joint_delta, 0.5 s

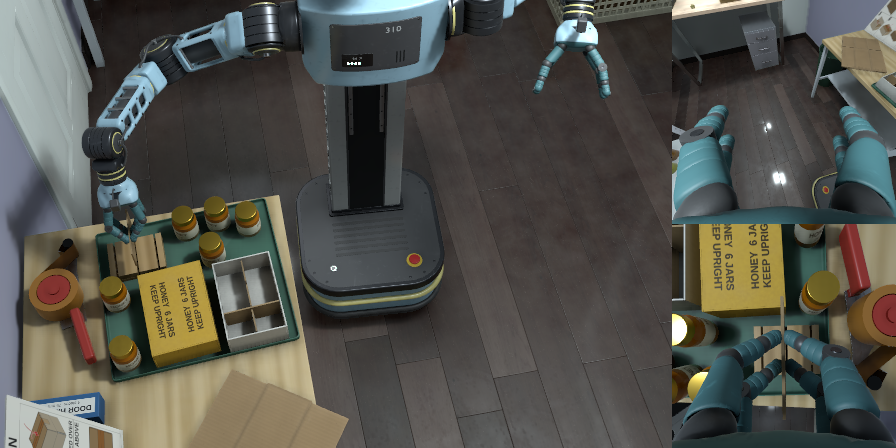R joints -33 55 49 99 -106 79 -115, 383 -578 907, 45 6 -89, 12 -99 0, 0, tips 19 -8 130, 19 6 131, -19 7 131, -19 -7 130. L joints 103 134 -60 144 -63 65 -91, 329 367 1185, 80 -18 -57, -25 -97 -4, 112, tips 19 66 131, 19 -66 131, -19 -66 131, -19 66 131. Torso joints 685. Base. Camera 1488 -185 2547, -55 3 -84, 10 99 -3

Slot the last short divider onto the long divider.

R547592348694364495999500t500508496i500485493m500485492r500515493 B500500500
